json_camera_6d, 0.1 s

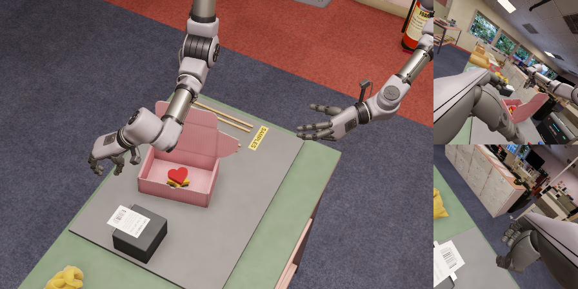R -303 74 1745, -6 63 77, -99 -10 1, 28, tips 15 25 124, 22 68 125, 5 68 125, -11 40 66, -27 38 59. L 258 -72 1772, -89 -8 44, 39 -64 67, 96, tips 15 12 123, 26 -105 124, 5 -106 125, -11 -40 66, -27 -37 59. Base. Camera 1595, 6 -63 -77
{"right": {"position": [-0.303, 0.074, 1.745], "rotation": [-0.083, 0.770, -0.632, -0.995, -0.101, 0.007], "gripper": 0.028, "thumb": [0.015, 0.025, 0.124], "index": [0.022, 0.068, 0.125], "middle": [0.005, 0.068, 0.125], "ring": [-0.011, 0.040, 0.066], "little": [-0.027, 0.038, 0.059]}, "left": {"position": [0.258, -0.072, 1.772], "rotation": [-0.226, -0.766, -0.602, 0.389, -0.638, 0.665], "gripper": 0.096, "thumb": [0.015, 0.012, 0.123], "index": [0.026, -0.105, 0.124], "middle": [0.005, -0.106, 0.125], "ring": [-0.011, -0.040, 0.066], "little": [-0.027, -0.037, 0.059]}, "base": [0.000, 0.000, 0.000]}

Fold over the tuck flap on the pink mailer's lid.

{"right": {"position": [-0.303, 0.074, 1.744], "rotation": [-0.083, 0.770, -0.633, -0.995, -0.100, 0.008], "gripper": 0.028, "thumb": [0.015, 0.025, 0.124], "index": [0.022, 0.068, 0.125], "middle": [0.005, 0.068, 0.125], "ring": [-0.012, 0.041, 0.065], "little": [-0.027, 0.038, 0.059]}, "left": {"position": [0.258, -0.072, 1.772], "rotation": [-0.226, -0.766, -0.602, 0.389, -0.638, 0.665], "gripper": 0.096, "thumb": [0.015, 0.012, 0.123], "index": [0.026, -0.105, 0.124], "middle": [0.005, -0.106, 0.125], "ring": [-0.011, -0.040, 0.066], "little": [-0.027, -0.037, 0.059]}, "base": [0.022, -0.057, 0.023]}
